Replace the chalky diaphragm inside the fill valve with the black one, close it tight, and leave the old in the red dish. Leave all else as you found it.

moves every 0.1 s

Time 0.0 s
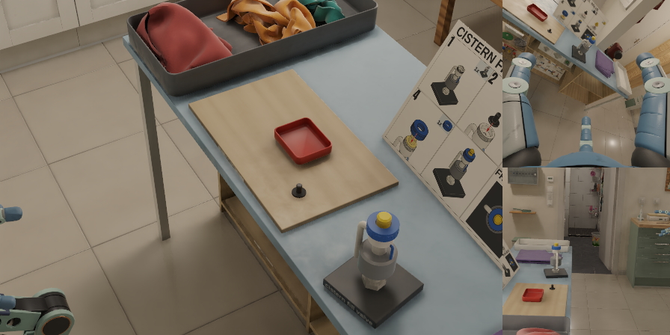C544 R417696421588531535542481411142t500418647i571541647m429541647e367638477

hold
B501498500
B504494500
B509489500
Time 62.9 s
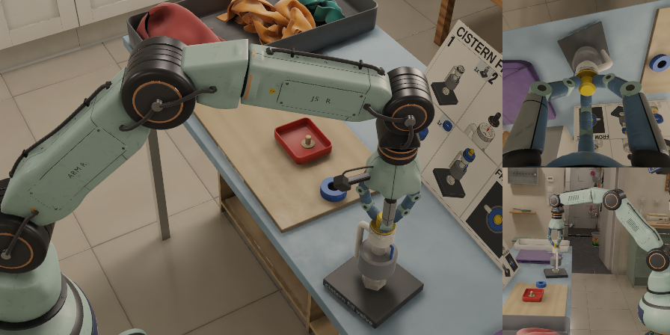C544 R557734464500600500513500599017t500484646i517509646m487507646e470662465

R501502500500486500500
R501501500500495500500
R500500500t500510495i487491493m512494494
Rt500508496i489493494m509495495
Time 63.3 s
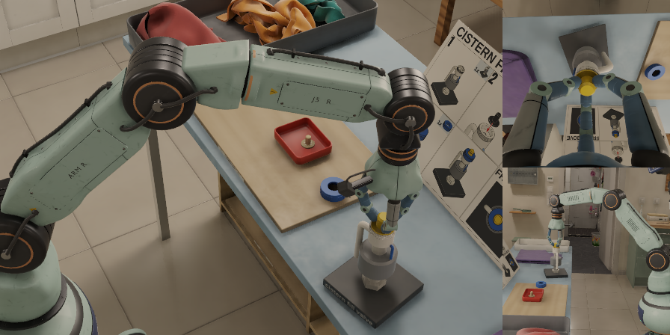C544 R557734464500600500504500600017t500484646i517509646m487508646e470662465

Rt500506497i492494496m507496497
Rt500502499i497498499m503498499
R500500500500499500500t500499500i501500500m499500500
R500500500500498500500t500497500i503501500m498501500
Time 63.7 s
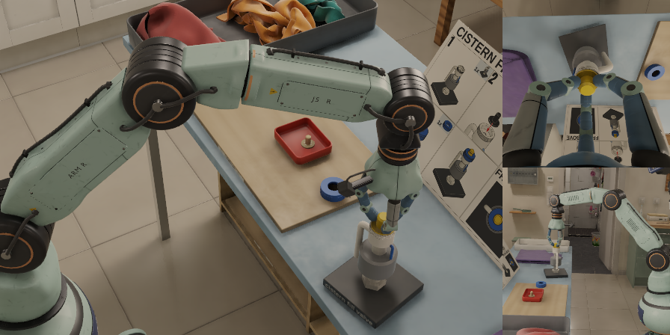C544 R557734464500600500503500600020t500482646i518510647m486508647e470662465

R500500500500498500500t500495500i504502500m496502500
Rt500483500i515509500m483510500
R500498500500499500500t500473501i523514500m474515500
R500487500t500476500i519512500
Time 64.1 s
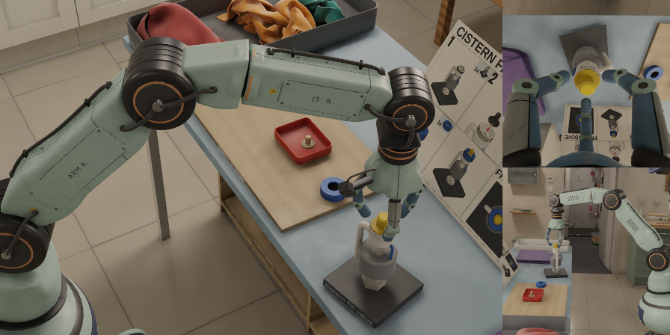C544 R557733464500600500501500600061t500461647i534519647m467518647e470662465

R499477504500498500500t500486500
R494479520500491500500
R490487537500482500500
R488497548500475500500
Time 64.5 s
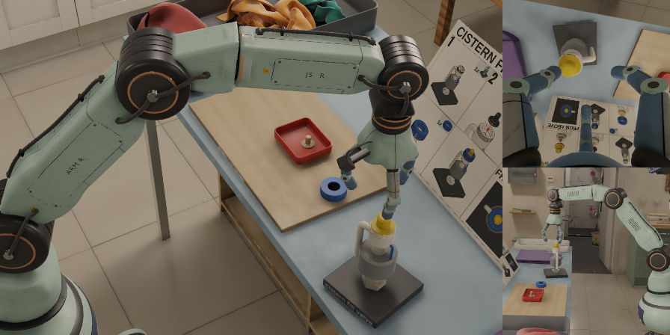C544 R554726475500600500482500598079t500452647i541524647m459524647e468660468

R487506551500471500500
R487514550500467500500
R487522548500465500500
R489529545500464500500
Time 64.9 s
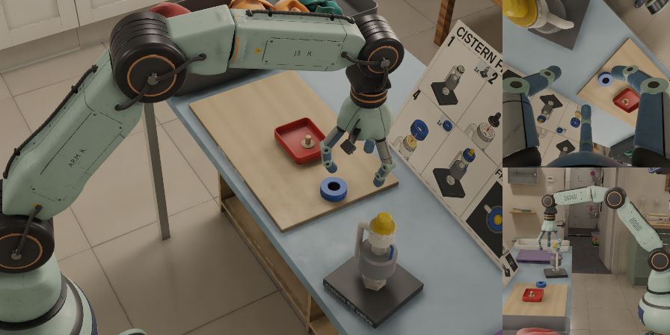C544 R549733497500600499437501577079t500452647i541524647m459524647e465659476

R490533542501464500500
R490537541501464500500
R490537539501466500500
R491539536500468500500
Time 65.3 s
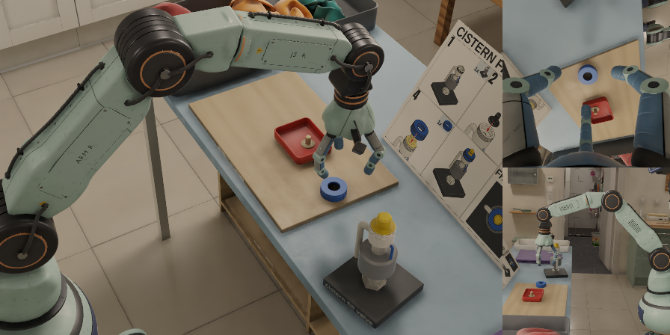C544 R544749515500600500406500534079t500452647i541524647m459524647e466662483

R492540530500472500500
R495537519501479500500
R498530508501487500500
R500517502501494499500
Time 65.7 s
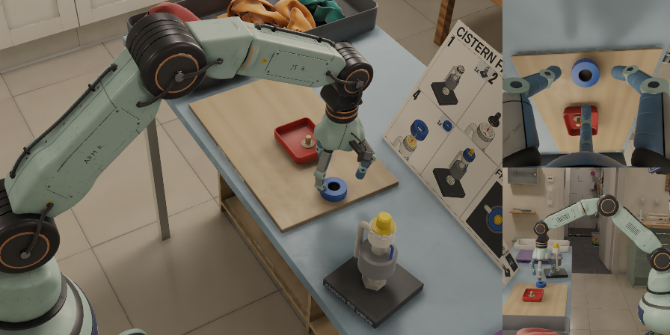C544 R542764522499600499400499507079t500452647i541524647m459524647e469667489

R500506500
R499500500500500500500
hold
hold
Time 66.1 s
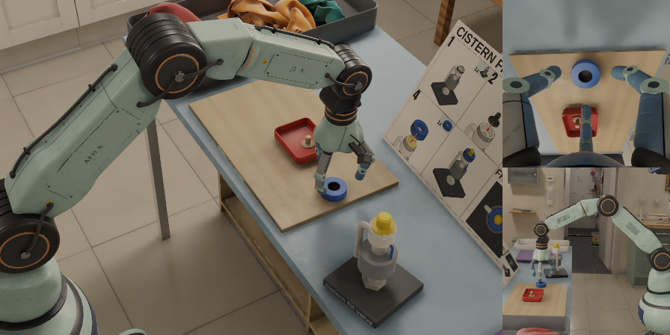C544 R542764522500600500400500506079t500452647i541524647m459524647e469667489

R501512500t500505500i496498500m504498500
R501522500
R501524500t500505500i496498500m504498500
R501519500t500505500i496497500m504498500
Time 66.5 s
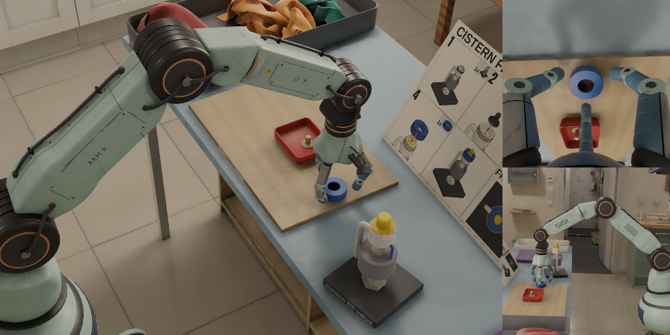C544 R543773522499600500400499506070t500457647i538522647m462522647e472670490

R501511500t500505500i496497500m504498500
Rt500505500i496497500m504498500
Rt500505500i496498500m504497500
Rt500505500i495498500m504497500
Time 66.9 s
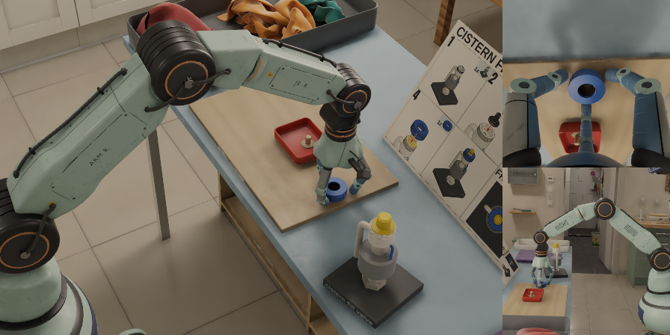C544 R543774522500600500400500506059t500463647i533519647m467519647e473671490

Rt500505500i495498500m505497500
Rt500505500i496498500m505498500
Rt500505500i496497500m505498500
Rt500501500i496497500m501500500
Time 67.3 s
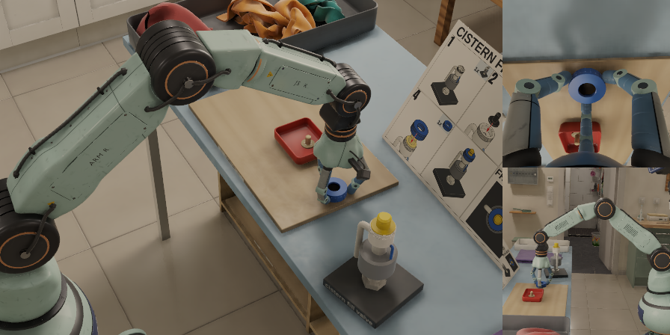C544 R543774522500600500400500506050t500468647i529517647m470517647e472671490

Rt500510496i487492495m513492495
Rt500521491i474485487m526484487
Rt500530485i465480478m536479478
Rt500529486i466481480m535479479
R500498500t500528487
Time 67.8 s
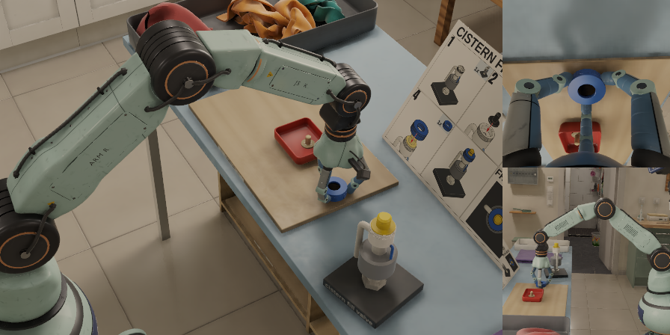C544 R543774522500600500400500506046t500470646i527516646m472517646e472671490

R500486499
R500472497
R502459490500501500500
R504452482500503500500
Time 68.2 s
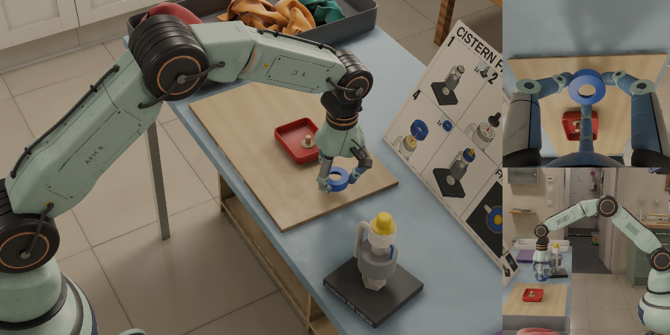C544 R543764520500600500400500507046t500470646i527516646m472517646e469667488

R506452474500503500500
R508455469500503500500
R509455465500503501500
R509456464500503501500
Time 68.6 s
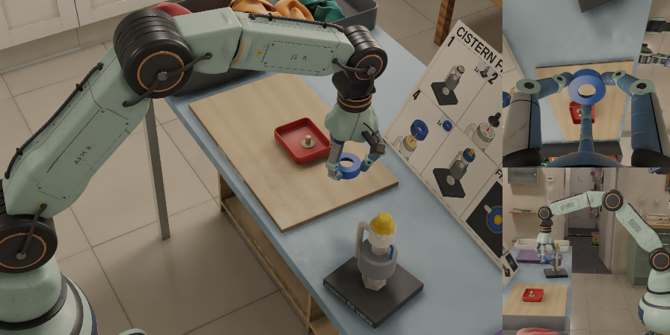C544 R546743507500600500401500512046t500470646i527516646m472517646e465661481

R509459462500504500500
R509463460499504500500
R510470455499503500500
R512478451499503500500
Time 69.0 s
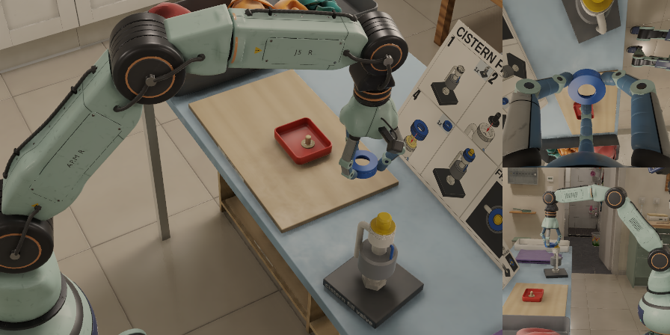C544 R551727489500600500401500517046t500470646i527516646m472517646e465658474

R513488448500503500500
R513497448500503501500
R510506459
R507511472499501500500
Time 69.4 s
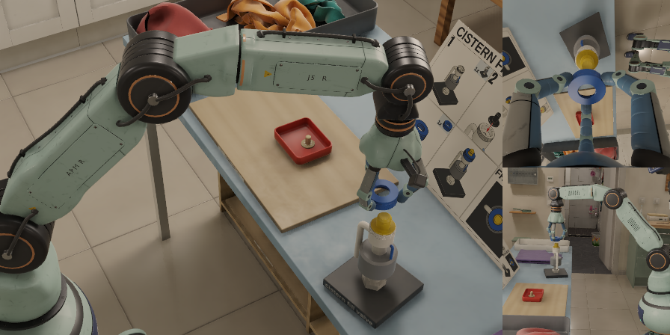C544 R556725468499600501402499521046t500470646i527516646m472517646e469660466

R503509487
hold
R500500500
hold
R500501500
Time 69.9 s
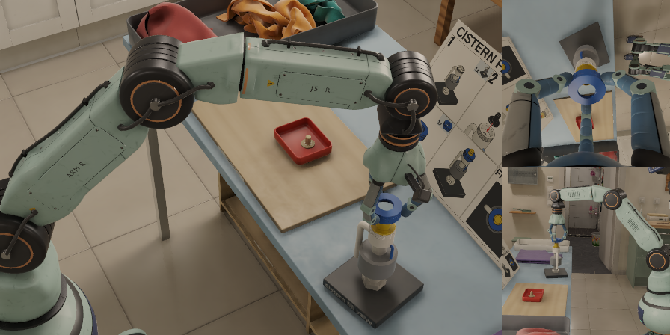C544 R556727464499600500402500521046t500470646i527516646m472517646e470661465

R501508500
R501515500
R501516500
R500512500
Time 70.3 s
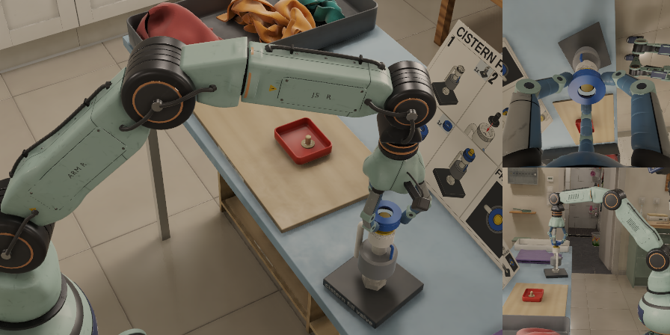C544 R557732464499600500402499521046t500470646i527516646m472517646e470662465

R500509500
R500508500
R500508500
R500507500
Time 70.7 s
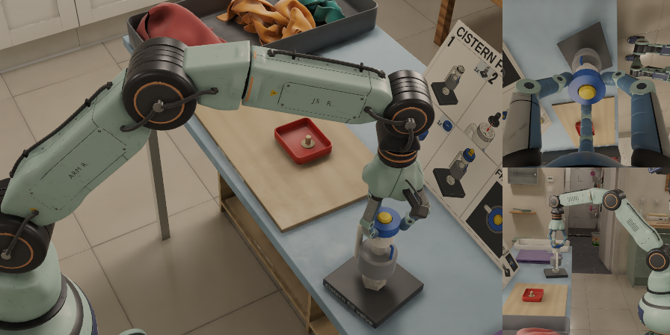C544 R557736464500600500402500521046t500470646i527516646m472517646e470662465

hold
R500501500
hold
hold
R500501500500524500500
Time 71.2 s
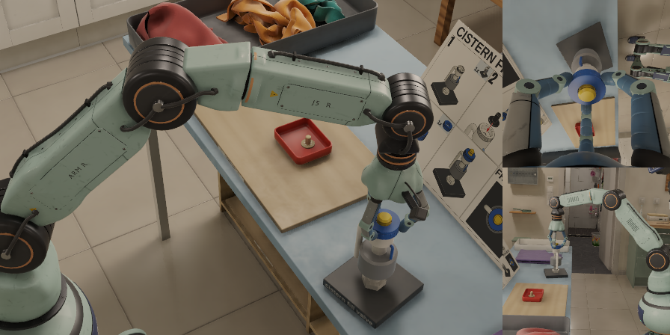C544 R557737464500600500403500526046t500470646i527516646m472517646e470662465

R500501500500547500500
R500501500500554500500
R501501500500555500500m534477479
R501501500500555500500
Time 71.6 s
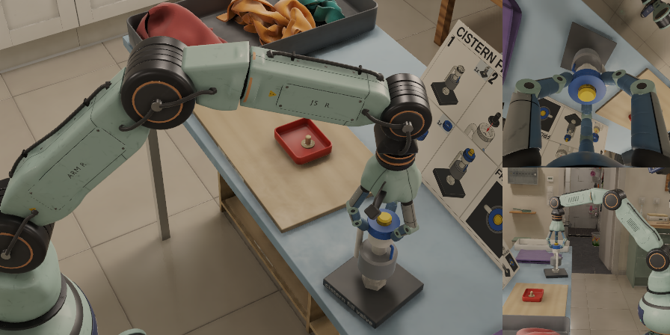C544 R556737464500600500454500589046t500470646i527516646m472517646e470662465

R501501500500555500500
R501501500500555501500
R502501500501556501500
R502501500500555500500
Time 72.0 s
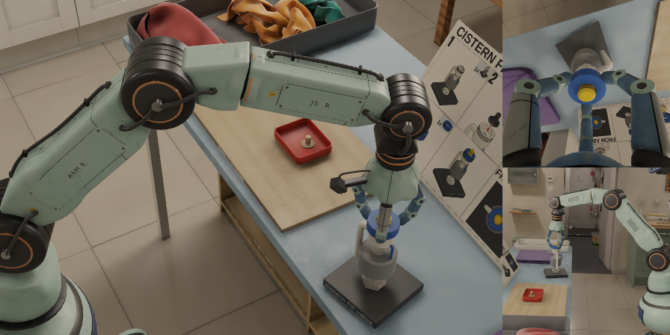C544 R556737464500600500534500594046t500470646i528516646m473517646e470662465

R502501500500555500500
R502501500500556500500
R502501499500555500500
R502501499500556500500
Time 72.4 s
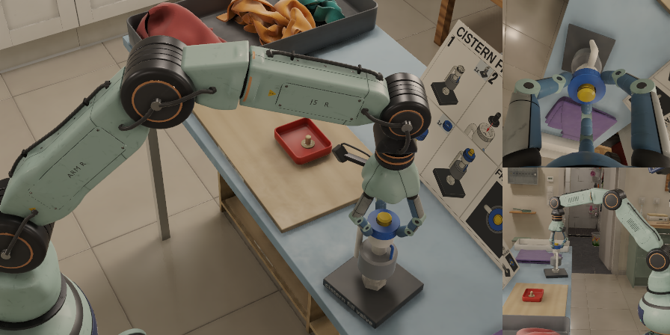C544 R556737465500600500593500537046t500470646i528515646m473516646e470662465

R502501499500556500500i465483480m532477480
R502501499500555500500
R502501499501556500500
R502501498500555500500
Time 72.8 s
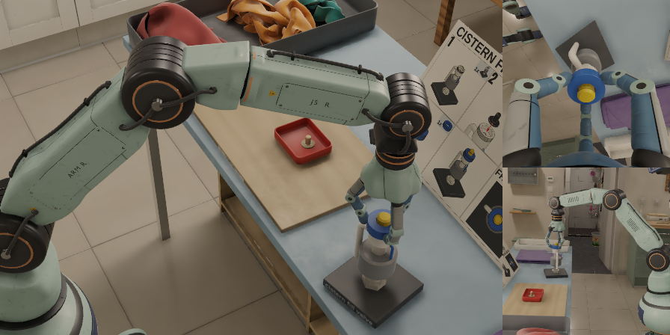C544 R556737465500600500590500456046t500469646i527515646m472515646e470662465

R502501498500556500500
R502501498500556500500
R501501498500555500500i467483481
R501501498500556500500
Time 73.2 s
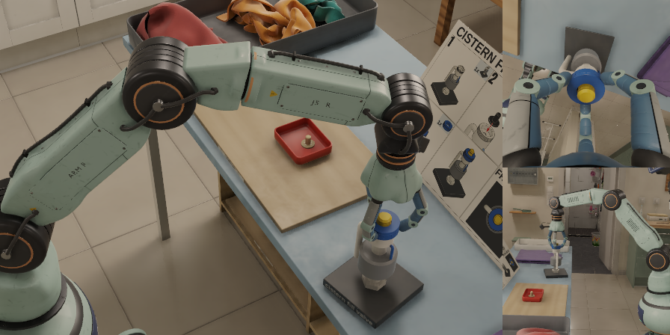C544 R557737465500600500527500404046t500469646i526515645m471515646e470662465

R501501498500556500500
R501501499500556500500
R500501499500556500500
R500501499500555500500i468482482m534479480
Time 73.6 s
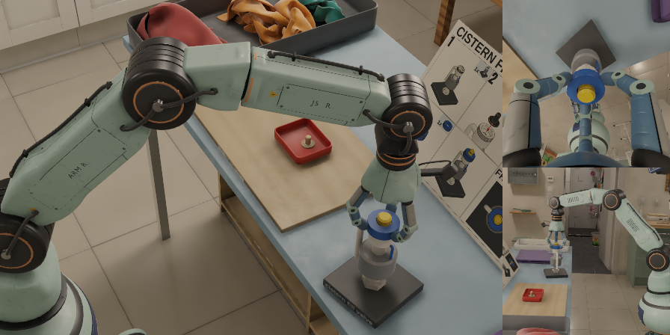C544 R557737465500600500447500415046t500469646i526516645m471515646e470662465

R500501499500555500500
R500501499500556500500
R501501499500551500500
R501501500500532501500
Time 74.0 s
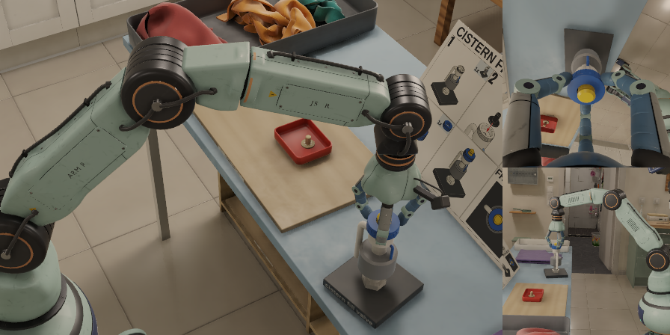C544 R557737464500600500403500476046t500469646i526516645m471515646e470662465

R501501500500512500500i469481481
hold
hold
Rt500522492i475485488m527484487
R501501500500499500500t500508498i491494497m510494497
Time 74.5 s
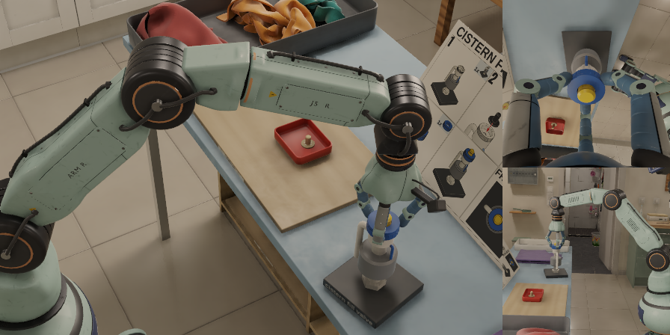C544 R557737464500600500402500481047t500469646i526516646m471515646e470662465

R501501500500498500500t500499500i501500500m499500500
R501501500500494500500t500497500i503501500m498501500
R500501500500475500500t500495500i504502500m497502500
R500501500500456500500
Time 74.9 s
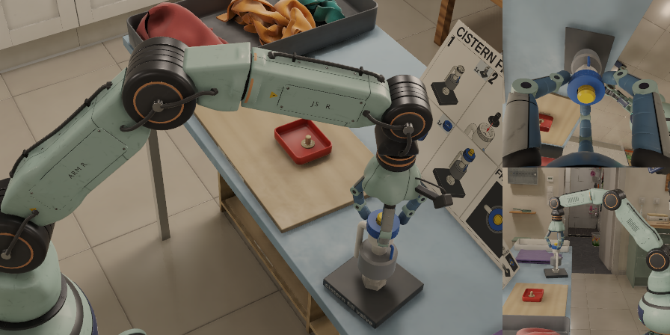C544 R557737464500600500410500456054t500465646i529518646m468517646e470662465

R500500500500447500500
R500499500500445500500t500498500i502501500
R500499500500445499500i502500500m500501500
R500500500500445499500t500498500
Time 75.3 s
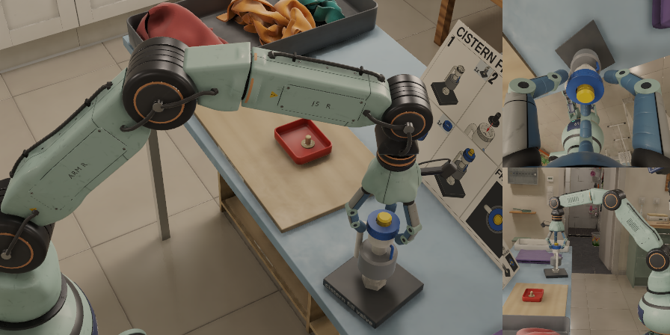C544 R557737464500600500471500404058t500463646i532519646m467518646e470662465

R500500500500445499500i502500500
R500500500500445500500
R500499500500446500500
R500500500500446500500
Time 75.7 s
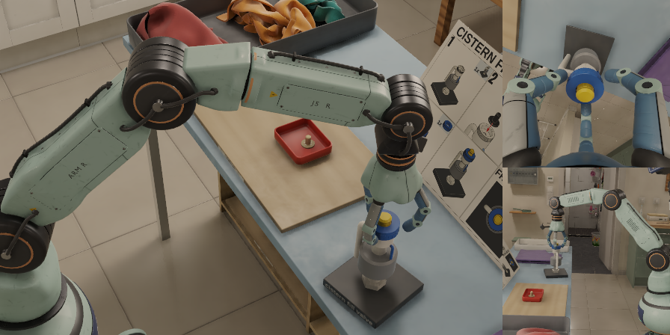C544 R557737464500600500552500414060t500462646i533519646m467519646e470662465

R500500500500445499500
R500500500500445499500
R500499500500445500500
R500500500499446500500
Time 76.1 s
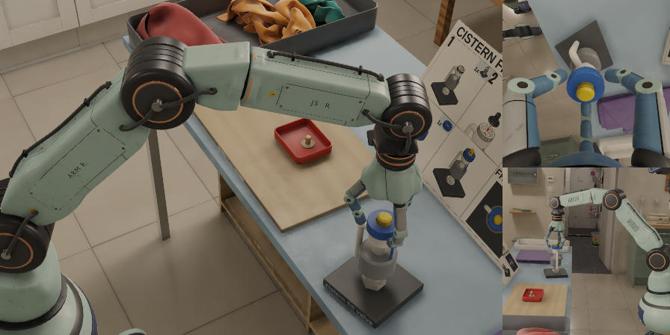C544 R557737464500600500598500481060t500462646i533519646m467519646e470662465

R500500500500446500500
R499500501500445500500
R500500500500445500500
R500500500500445499500
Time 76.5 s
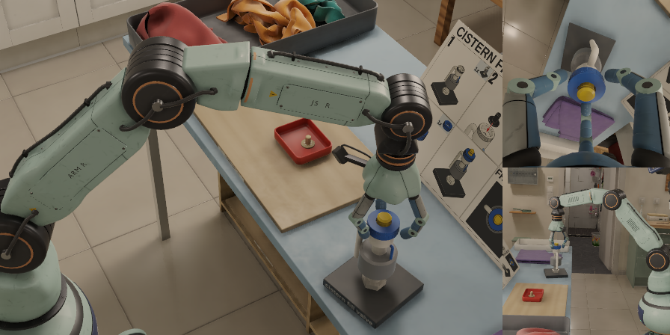C544 R557737464500600500581500559060t500462646i533519646m467519646e470662465

R500500500500445499500
R500499500500445500500
R500499500499445500500
R500500500499450500500
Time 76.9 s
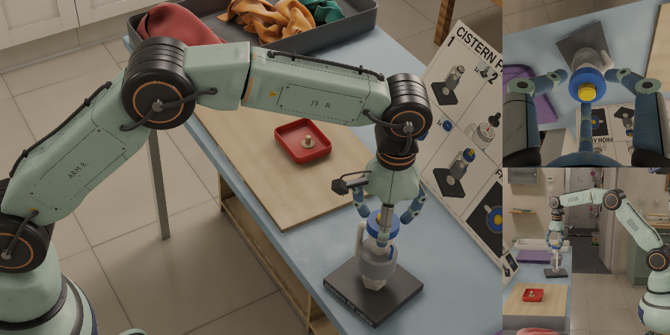C544 R557737464500600500512500599060t500462646i533519646m467519646e470662465

R500500501500468500500
hold
hold
hold
Rt500504500i497498500m504498500
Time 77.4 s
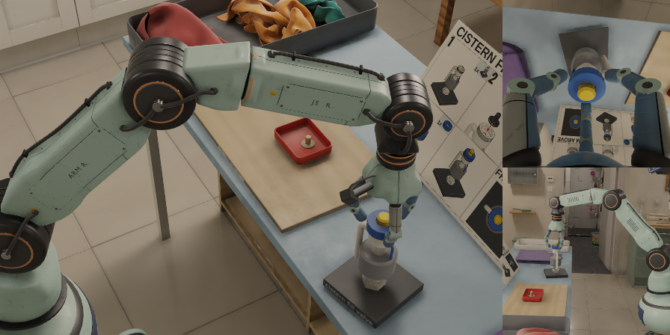C544 R557737465500600500493500600060t500462646i533519646m467519646e470662465

R500500500500501500500
Rt500504500i497498500
R500500500500502500500t500504500i497498500m504498500
Rt500504500i497498500m504498500
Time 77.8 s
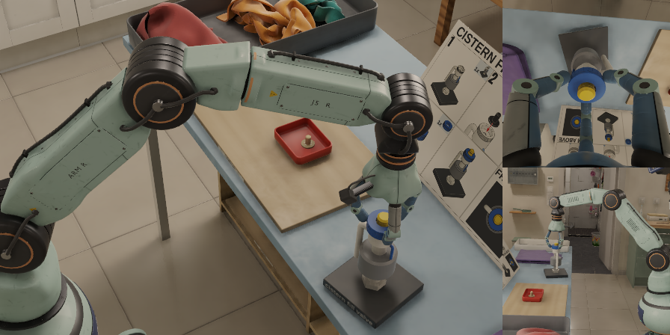C544 R557737465500600500495500600051t500467646i530517646m471517646e470662465

R500500500500501500500t500504500i501501500
R500500500500501500500t500505499i493497499m507496498
R500500500500505500500t500516494i479488492m520488491
R500500500500524500500t500526488i467481482m532481481
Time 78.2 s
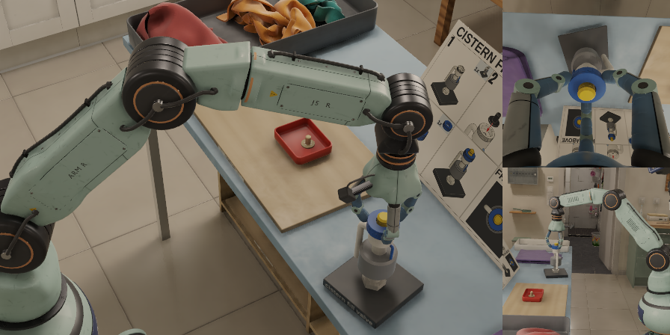C544 R557737465500600500503500600047t500469646i529516646m473516646e470662465

R500500500500544500500t500528487i465481480m534480479
R500500500500553500500
R500500500500554500500t500526488
R500500500500555500500
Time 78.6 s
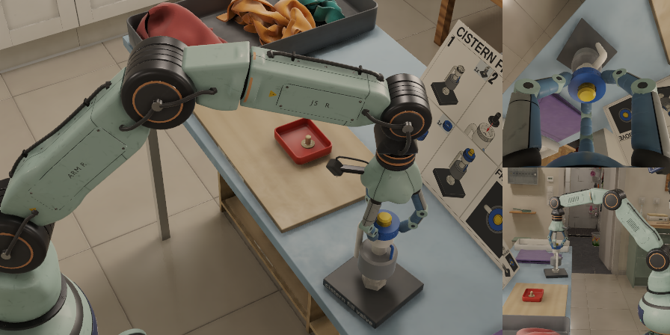C544 R556737464500600500573500568046t500469646i529515646m474515646e470662465

R500500500500556500500m532481481
R500500501501555500500
R501500501501555500500
R501500500500555500500
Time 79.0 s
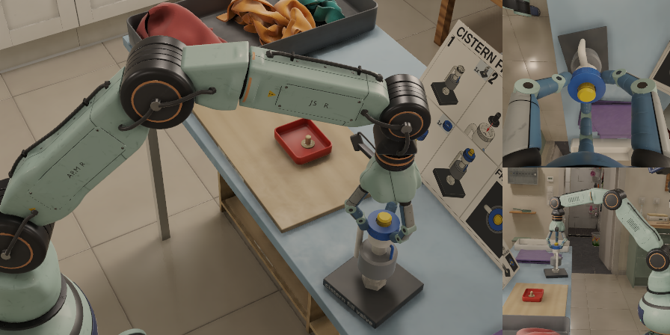C544 R556737465500600500600500492046t500469646i528515646m473515646e470661465

R501500500500555501500
R501500500500554500500
R501500500500555500500
R501500500500555500500
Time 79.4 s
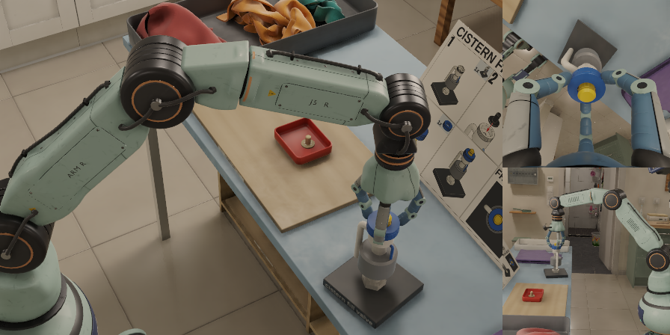C544 R556737465500600500561500421046t500469646i528515646m473515646e470661465

R501500500501555500500
R501500500500554500500
R501500499500554500500
R501500499500554500500
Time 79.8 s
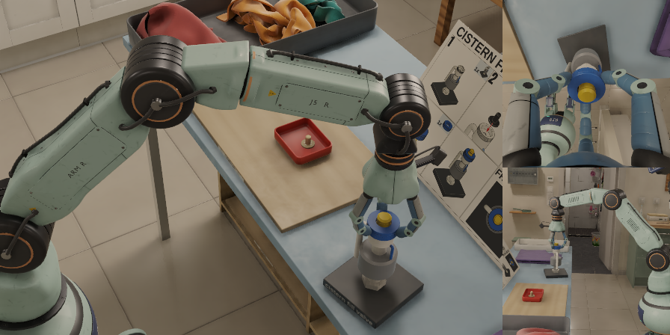C544 R556737465500600500484500401046t500469646i528515646m473514646e470661465

R501500499500555500500
R501500499500554500500i467483481m534483480
R501500499500555500500
R501500499500556500500
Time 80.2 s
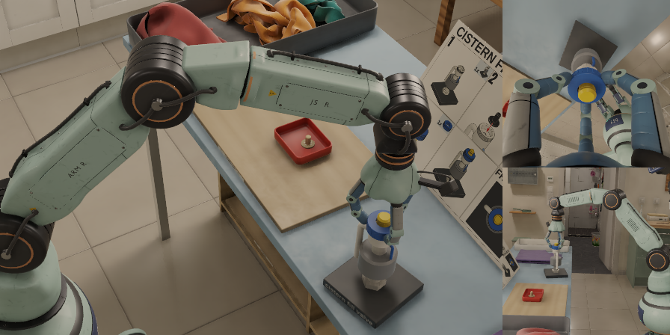C544 R556737465500600500416500445046t500469646i528516646m473515646e470662465

R501500499500551500500
R501500499500532500500
hold
R500499498500502500500
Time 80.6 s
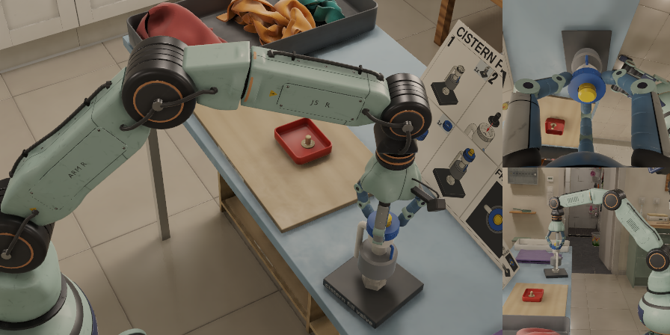C544 R556737465500600500402500481046t500470645i528516646m473515646e470662465

hold
Rt500520492i473486487m527486487
R500499499500499500500t500507498i490495497m510495497
R500500499500498500500t500499500i501500500m499500500
Rt500497500i503501500m498501500
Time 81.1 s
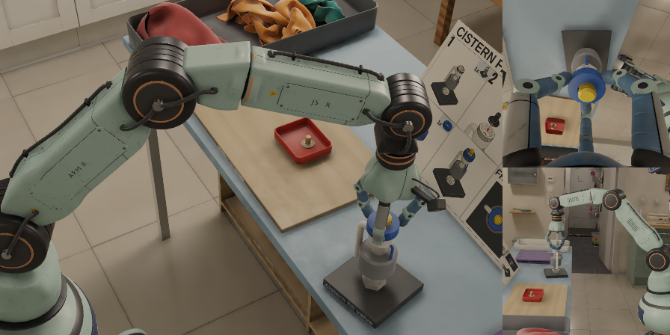C544 R556737465500600500402500480049t500468646i529516646m472516646e470662465

R500500499500495500500t500496500i504502500m497502500
R500500499500475500500
R500500499500455499500i501501500
R500500500500447499500m499501500
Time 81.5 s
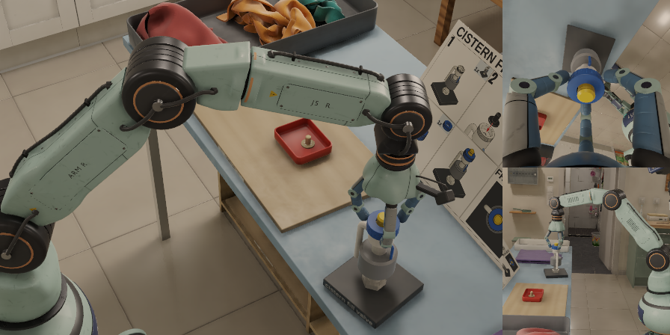C544 R556737464500600500415500448056t500464646i532518646m469517646e470662465

R500500500500445500500t500498500i500501500m498501500
R500500500500446500500i501501500
R500500500500445500500m499501500
R500500500500445500500t500499501i501500501
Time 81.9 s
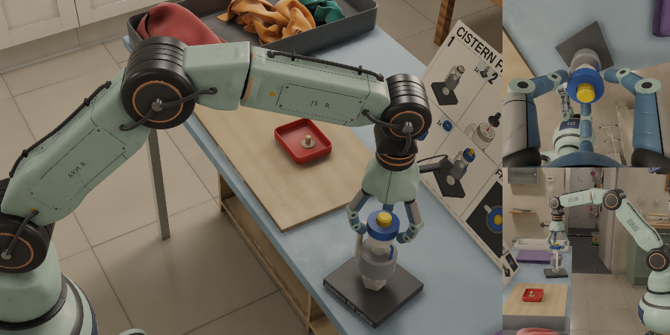C544 R556737464500600500481500402059t500463646i533519646m467518646e470662465

R500500500500444500500i501500501
R500500500500445499500
R500500500500446499500
R500500500500446500500
